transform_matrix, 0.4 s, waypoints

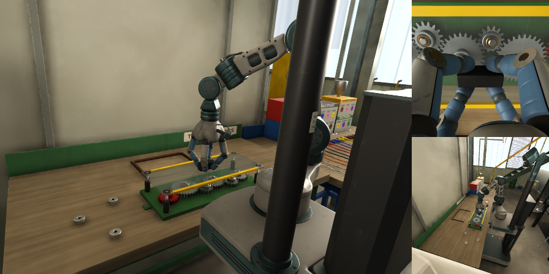R 348 33 99, 1 0 -100, 70 71 0, 27, tips 0 -23 156, 23 0 156, 0 23 156, -23 0 156. Base. Camera -290 505 443, 77 -56 -30, -57 -82 6
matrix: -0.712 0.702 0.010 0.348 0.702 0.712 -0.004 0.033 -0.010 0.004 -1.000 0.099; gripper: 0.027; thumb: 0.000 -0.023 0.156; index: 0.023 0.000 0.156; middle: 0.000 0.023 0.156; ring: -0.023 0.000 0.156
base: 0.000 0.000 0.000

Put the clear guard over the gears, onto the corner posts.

matrix: -0.712 0.702 0.005 0.348 0.702 0.712 -0.004 0.033 -0.007 0.001 -1.000 0.097; gripper: 0.012; thumb: 0.000 -0.006 0.147; index: -0.004 0.000 0.141; middle: 0.000 -0.004 0.141; ring: 0.003 0.000 0.142
